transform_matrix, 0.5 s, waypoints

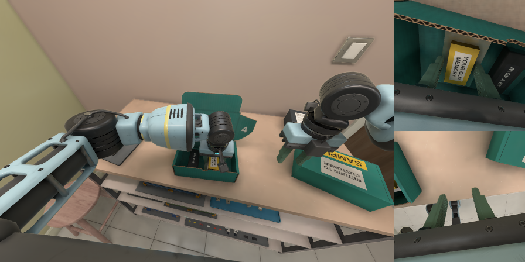R 436 -246 147, 0 -1 -100, -3 -100 1, 44. L 490 -31 26, 14 -1 -99, 3 100 -1, 54. Base. Head 6 44. Camera 189 8 479, 71 7 -70, 10 -99 0
right matrix: 0.999 -0.032 0.001 0.436 -0.032 -0.999 -0.007 -0.246 0.001 0.007 -1.000 0.147; gripper: 0.044
left matrix: -0.989 0.029 0.145 0.490 0.027 1.000 -0.011 -0.031 -0.145 -0.007 -0.989 0.026; gripper: 0.054
base: 0.000 0.000 0.000
head: 0.100 0.774

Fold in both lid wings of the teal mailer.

left matrix: -0.989 0.028 0.147 0.488 0.027 1.000 -0.013 -0.031 -0.147 -0.009 -0.989 0.063
head: 0.100 0.772
